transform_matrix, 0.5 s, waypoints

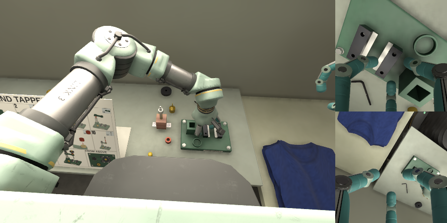R 360 -393 350, 0 0 -100, 0 100 0, 45, tips 0 -31 147, 26 15 146, -26 15 146. L 422 -133 53, 3 -13 -99, -88 48 -9, 49, tips 0 32 146, 29 -16 147, -28 -16 147. Base. Head 3 56. Camera 97 0 647, 55 3 -83, 5 -100 0
right matrix: -1.000 0.000 -0.003 0.360 0.000 1.000 0.001 -0.393 0.003 0.001 -1.000 0.350; gripper: 0.045; thumb: 0.000 -0.031 0.147; index: 0.026 0.015 0.146; middle: -0.026 0.015 0.146
left matrix: -0.483 -0.875 0.028 0.422 -0.870 0.476 -0.128 -0.133 0.099 -0.086 -0.991 0.053; gripper: 0.049; thumb: 0.000 0.032 0.146; index: 0.029 -0.016 0.147; middle: -0.028 -0.016 0.147
base: 0.000 0.000 0.000
head: 0.053 0.978

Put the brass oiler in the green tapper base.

right matrix: -1.000 0.000 -0.002 0.360 0.000 1.000 0.000 -0.392 0.002 0.000 -1.000 0.350; index: 0.027 0.016 0.146; middle: -0.026 0.016 0.146
left matrix: -0.203 -0.979 0.013 0.469 -0.977 0.202 -0.070 -0.081 0.065 -0.027 -0.997 0.113; gripper: 0.038; thumb: 0.000 0.027 0.145; index: 0.021 -0.012 0.144; middle: -0.020 -0.011 0.145
head: 0.052 0.975
